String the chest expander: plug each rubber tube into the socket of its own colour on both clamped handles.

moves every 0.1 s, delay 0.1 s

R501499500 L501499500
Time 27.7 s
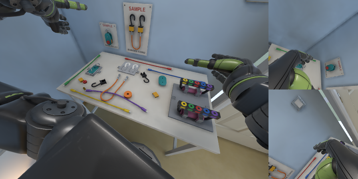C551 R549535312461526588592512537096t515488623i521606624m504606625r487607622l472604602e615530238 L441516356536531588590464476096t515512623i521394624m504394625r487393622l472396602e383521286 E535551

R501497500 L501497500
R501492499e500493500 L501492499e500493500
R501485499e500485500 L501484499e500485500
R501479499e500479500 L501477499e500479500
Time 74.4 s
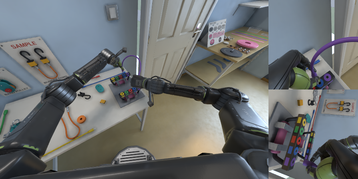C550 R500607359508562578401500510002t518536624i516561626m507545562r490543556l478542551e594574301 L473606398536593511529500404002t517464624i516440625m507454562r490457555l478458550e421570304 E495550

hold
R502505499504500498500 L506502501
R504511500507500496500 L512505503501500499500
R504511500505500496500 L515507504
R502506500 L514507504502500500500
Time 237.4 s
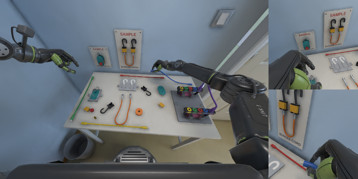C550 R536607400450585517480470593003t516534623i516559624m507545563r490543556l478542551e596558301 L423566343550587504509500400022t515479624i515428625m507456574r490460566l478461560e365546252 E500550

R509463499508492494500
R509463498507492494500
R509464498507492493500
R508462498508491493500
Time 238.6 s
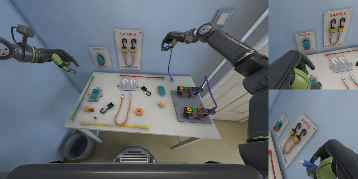C550 R544561398467589533438453563003t516534623i516559624m507545563r490543556l478542551e601543297 L423566343550587504509500400022t515479624i515428625m507456574r490460566l478461560e365546252 E500550

R495466493507492494500
R496478495504495496500
R499492498502498499500e498494501
Rt501505498
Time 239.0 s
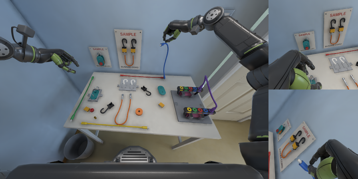C550 R543551396470588537431453555000t515540622i517553622m507545563r490543556l478542551e600539298 L423566343550587504509500400022t515479624i515428625m507456574r490460566l478461560e365546252 E500550

Rt501505498i501496499m500500501
R500497498500500500500t500497502i499504503m500499512r501497510l501497509
R497484495503497497500t499497503
R492471491506493495500t499499502i499502502r500499508
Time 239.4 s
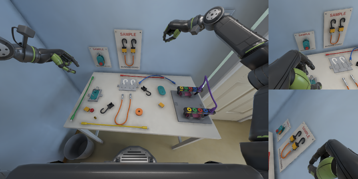C550 R543551396470588537430453554000t515539623i517555624m507543570r490540561l479539556e600538298 L423566343550587504509500400022t515479624i515428625m507456574r490460566l478461560e365546252 E500550

R484468485508492494500t500503501i500497501
R481476483507493494500t500505500i500495500
R489487489t501502499i501496499
Rt501513496i502486495m500500498r500500498l500501498
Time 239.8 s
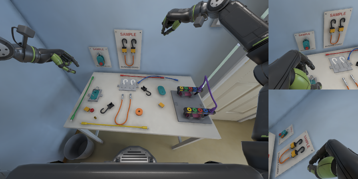C550 R536539391473586543421455542000t515541624i516553626m507544574r490540566l479539560e600533298 L423566343550587504509500400022t515479624i515428625m507456574r490460566l478461560e365546252 E500550

Ri502487495m500500497r500500497l501500497
R501499499t500505499i501495499m500500497r500500497l501500497
Rm500500497r500500497l501500497
Rm500500497r500500497
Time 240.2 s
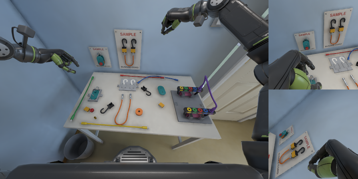C550 R536539391473586543421455542000t515542624i516553626m507544571r490540563l479539557e599533297 L423566343550587504509500400022t515479624i515428625m507456574r490460566l478461560e365546252 E500550

Rm500500497r500501498l500501498
Rt501504498i501495498
hold
hold
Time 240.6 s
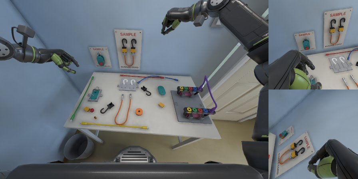C550 R536539391473586543421455542000t515541624i517552626m507544568r490541561l479540555e600533297 L423566343550587504509500400022t515479624i515428625m507456574r490460566l478461560e365546252 E500550

hold
R513506486493503500500t500504499i500497499
R525512474486506501500t500497500i500503501m500500502r500500502l500500501
R531514468484507502500t500486500i499514501m500500504r500500503l500500503
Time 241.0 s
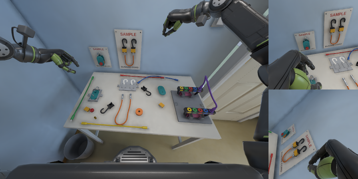C550 R541542386475590536423459549000t515541624i517553626m507544568r490541561l479540555e604533293 L423566343550587504509500400022t515479624i515428625m507456574r490460566l478461560e365546252 E500550

R530516468483507502500t500480500i499520500m500500506r500501504
R529516469483507502500t500483500r500500502
R528515470483506501500i499509499r500500502l500500502e517498479
R528515470483506501500e516499479
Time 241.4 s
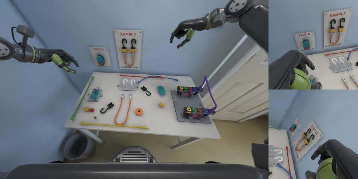C550 R554549372475596515430471565022t515521624i516572626m507544574r490541565l479540558e613534285 L423566343550587504509500400022t515479624i515428625m507456574r490460566l478461560e364546252 E500550

R528515469483507501500t500499500r500499501
R529516469483507501500r500499501l500499501
R529515469483507501500
R529516469483507502500t500501500i500499500
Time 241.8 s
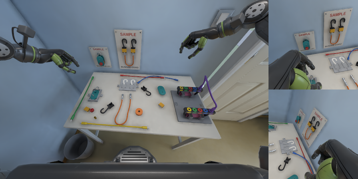C550 R566557359474596494438488578023t515520624i515573626m507544574r490540566l478539560e619536276 L423566343550587504509500400022t515479624i515428625m507456574r490460566l478461560e364546252 E500550

R526515472484506502500l501500500
R516509482490503501500
R506502493
hold
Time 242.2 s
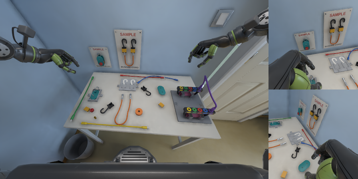C550 R573561351471594481443499582022t515521624i515572626m507544574r490540566l479539560e622537271 L423566343550587504509500400022t515479624i515428625m507456574r490460566l478461560e364546253 E500550

hold
hold
hold
R500499499 B503499505
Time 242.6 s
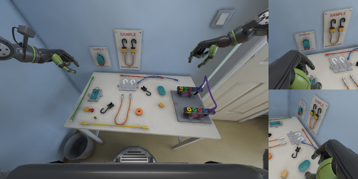C550 R573561351472594481443500582022t515521624i515572626m507544574r490540566l479539560e622537271 L423566343550587504509500400022t515479624i515428625m507456574r490460566l478461560e365546252 E500550

B512498518
B525496536
B536494552
B542493560
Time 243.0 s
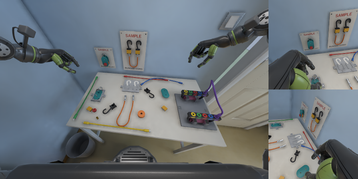C550 R573560351472594481443499582022t515521624i515572626m507544574r490540566l479539560e622538273 L423565344550587505509500400022t515479624i515428625m507456574r490460566l478461560e365546255 E500550

B542493561
B536494553
B525495538
B512498519
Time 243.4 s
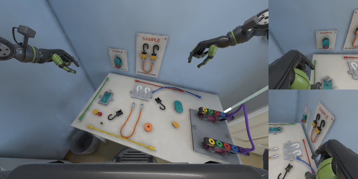C551 R573562350472594480442500582022t515521624i515572626m507544574r490540566l479539560e622537266 L422566343549587503508499400022t515479624i515428625m507456574r490460566l478461560e364546251 E500550

hold
hold
hold
hold
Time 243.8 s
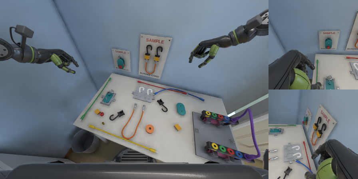C550 R573560350472594481443499582022t515521624i515572626m507544574r490540566l479539560e623537271 L423565343550587505509500400022t515479624i515428625m507456574r490460566l478461560e364546252 E500550

hold
hold
hold
hold
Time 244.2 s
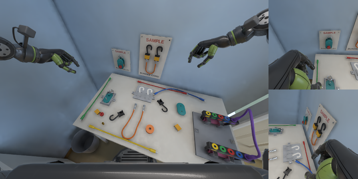C550 R573561351472594480442500582022t515521624i515572626m507544574r490540566l479539560e622537271 L423566343550587504509500400022t515479624i515428625m507456574r490460566l478461560e364546252 E500550

hold
R491520502499500504500 L496499497
R482542506497501507500 L493499497
R478552507496501509500
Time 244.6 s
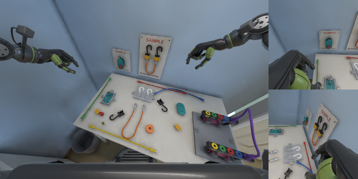C550 R569570352467592479443498582022t515521624i515572626m507544574r490540566l479539560e622541272 L421566343550587504508500400022t515479624i515428625m507456574r490460566l478461560e364546251 E500550

R478549507496501509500
R479549506497501509500e496518510
R479549505497501509500e494518510
R479549505497501509500
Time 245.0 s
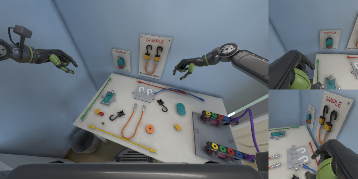C550 R559591355455585474444496583022t515521624i515572626m507544574r490540566l479539560e620549276 L421566343550587504509500400022t515479624i515428625m507456574r490460566l478461560e364546251 E500550

R479549506497501509500
R482546507497501507500
R484544507498501506500
R487540508499501504500 L500499499
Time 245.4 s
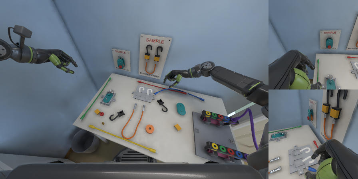C550 R551611358445578471446493584022t515521624i515572626m507544574r490540566l479539560e615560282 L421566343550587504509500400022t515479624i515428625m507456574r490460566l478461560e364546251 E500550

R490538507499501503500e484520514
R492534508
R493533508
R494531508e481525510
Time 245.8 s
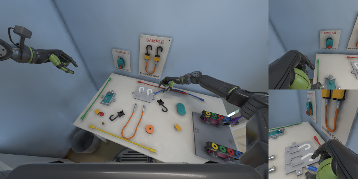C550 R547627362442576470447493584022t515521624i515572626m507544574r490540566l479539560e608569288 L421566343550587504509500400022t515479624i515428625m507456574r490460566l478461560e364546251 E500550

R495528507
R498518504
hold
hold
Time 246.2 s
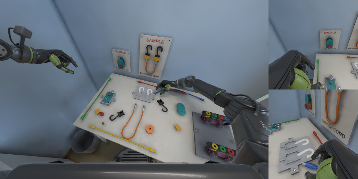C550 R545636364442576470447493584022t515521624i515572626m507544574r490540566l479539560e603575289 L421566342550587504509500400022t515479624i515428625m507456574r490460566l478461560e364546250 E500550

R500498499
hold
hold
R500499500
hold
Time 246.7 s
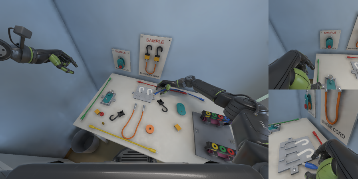C550 R545636364443576470447493584022t515521624i515572626m507544574r490540566l479539560e603575290 L421566343550587504509500400022t515479624i515428625m507456574r490460566l478461560e364546251 E500550

hold
hold
R498502501t500504500i500495500
R496506503
R494508503t500504500i500495500
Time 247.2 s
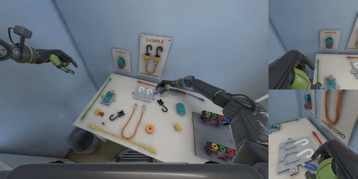C550 R545636365443576470447493584019t515523624i515570626m507544574r490540566l479539560e602576290 L421566343550587504509500400022t515479624i515428625m507456574r490460566l478461560e364546251 E500550

R495508502t500503500i500497500
R497508501501501500500t500503501
R499508501t500505499i500493498m500500499r500500499l500500499
R499507500t500502500i500499500m499500500r499500500l500500499
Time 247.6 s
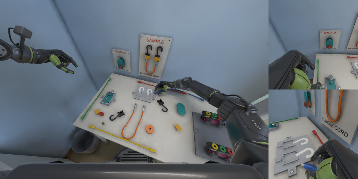C550 R543640366442576471447492585013t515527625i516566626m507544574r490540566l479539560e599578292 L421566342550587504509500400022t515479624i515428625m507456574r490460566l478461560e364546251 E500550

R499507499l499500500
R501507499l500500501e495507500
R501506499e495508500
R500503499r501500500l501500500
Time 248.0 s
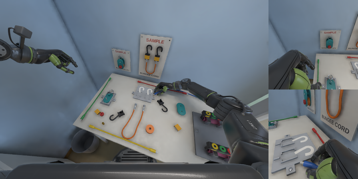C550 R543643366442576472448492585011t516529624i516565626m506544574r489540566l478539560e597581292 L421566342550587504509500400022t515479624i515428625m507456574r490460566l478461560e364546251 E500550

hold
Rt498499500
Rt497499500
Rt498504500i500495500
hold
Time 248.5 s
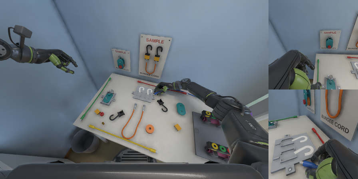C550 R543643367442576471448492585010t517529624i516564626m506544574r490540566l479539560e596581292 L421566343550587504509500400022t515479624i515428625m507456574r490460566l478461560e364546251 E500550

R499501498499500499500i500494500
Rt498504500i500494500
Rt498504500i500499500
Rt499509498i501491497m501500499r500500499l500500499
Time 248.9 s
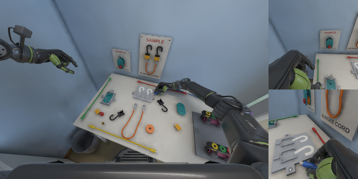C550 R542643366443577471448493585005t517531625i516559626m506544574r490540566l479539560e596581292 L421566343550587504509500400022t515479624i515428625m507456574r490460566l478461560e364546251 E500550

R500501498t500518493i503482492m501500497r500500497l500500497
Rt501525489i505475488
Rm500500497r500500497l501500497
Rt501525490i505476489m500500497r500500497
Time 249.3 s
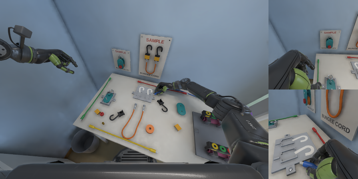C550 R542644366443577471447493585002t517533624i516557625m507544571r491540563l479539557e596581292 L421566343550587504509500400022t515479624i515428625m507456574r490460566l478461560e364546251 E500550

Rm500500497l501501498
R501500498m500500497r500500497l500501498
R501496498
R501490498501500500500m500500497r499500497l500500498
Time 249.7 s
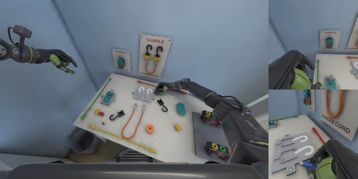C550 R542643366443577471447494585003t516533624i516557625m507544568r491540560l479540554e597581292 L421566343550587504509500400022t515479624i515428625m507456574r490460566l478461560e364546251 E500550

R501482499502499500500t501522492i504479491m500500497l500501498
R502477499502499499500t500514495i502486495m500500497r500501498l500501498
R506472498504498498500t500511497i502489497m500500497
R512469497507496498500m500501498r500501499l500501499
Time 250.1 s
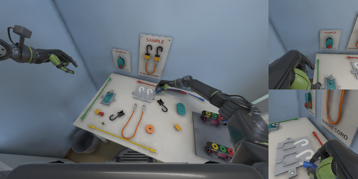C550 R543635366445579473446491584003t516533624i516558626m507544564r490541557l479541552e602576290 L421566342550587504509500400022t515479624i515428625m507456574r490460566l478461560e364546251 E500550

R518468497508495498500t501511497i502488496r499501499
R522471495508494497500
R523471495508494497500e515483491
R523471495508495497500t502512496r500502499e514483492
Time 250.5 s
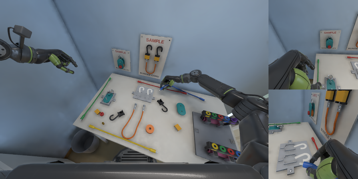C550 R552622365450584478439484577004t516532624i516557626m507545563r490541556l478542551e609570286 L421566343550587504509500400022t515479624i515428625m507456574r490460566l478461560e364546251 E500550

R522471496508495497500e512485492
R522471496508495497500
R522471495508495497500
R521470495507495497500
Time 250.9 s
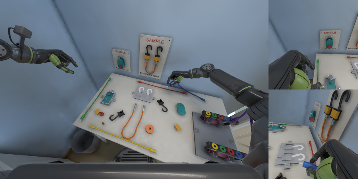C550 R561612364455588485434478571004t516532624i516557626m507545563r490543556l478542551e613565283 L421566343550587504509500400022t515479624i515428625m507456574r490460566l478461560e364546251 E500550

R520469495507495497500
R518468495508494497500
R516467495508494497500
R513466495508495497500
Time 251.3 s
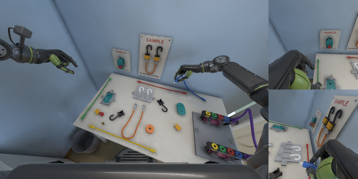C550 R569599362460591492427474563004t516532624i516557626m507545563r490543556l478542551e617560279 L421566343550587504509500400022t515479624i515428625m507456574r490460566l478461560e364546251 E500550

R511466495508495497500e506485493
R511466495508495497500
R511465495508495497500
R512466495507495497500
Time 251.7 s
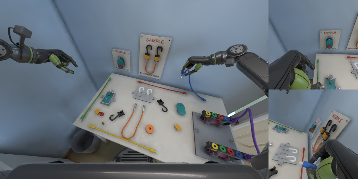C550 R575585361465594500421470554004t517532624i516557626m507545563r490543556l478542551e620554276 L421566343550587504509500400022t515479624i515428625m507456574r490460566l478461560e364546251 E500550

R511465495508495497500
R510465495508495497500
R506464494508495497500
R502464494508495497500
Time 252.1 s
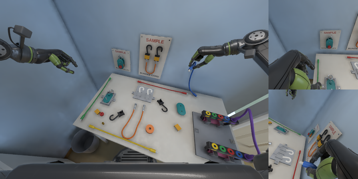C550 R579568359469594510416468543004t517532624i516557626m507545563r490543556l478542551e621549274 L421566343550587504509500400022t515479624i515428625m507456574r490460566l478461560e364546251 E500550

R496464493508495497500
R492465493508494497500e499486500
R490465493508494497500e499487500
R490468493507495497500
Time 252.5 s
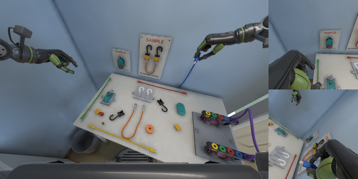C550 R577553357472594519411467532004t517532624i516557626m507545563r490543556l478542551e621544274 L421566343550587504509500400022t515479624i515428625m507456574r490460566l478461560e364546251 E500550

R493480495
R497491497502499500500
hold
R500500499
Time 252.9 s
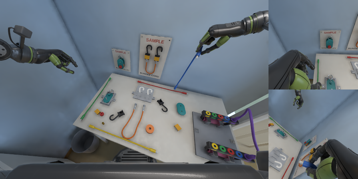C550 R575548356473594522410467528004t517532624i516557626m507545563r490543556l478542551e621543275 L421566343550587504509500400022t515479624i515428625m507456574r490460566l478461560e364546251 E500550

R499498499
R493487496503498499500
R484475492506496497500
R473475488508495496500
